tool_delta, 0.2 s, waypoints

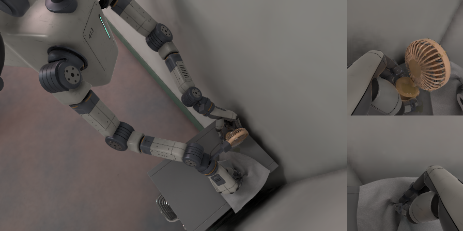R 176 840 106, 60 77 21, 34 0 -94, 0, tips 16 37 125, 17 52 126, 6 45 63, -10 43 56, -22 42 51. L 163 839 255, 24 64 -73, -96 7 -26, 24, tips 15 -18 124, 14 -71 125, 6 -45 62, -10 -43 56, -22 -42 51. Camera 855, -7 92 39, 100 7 0

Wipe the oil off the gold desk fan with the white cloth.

R500500501500500500500t504540478i509463477m500500500r500500500l500500500 L500500500500500500485t502476494i504524493m500500500r500501500l500500500
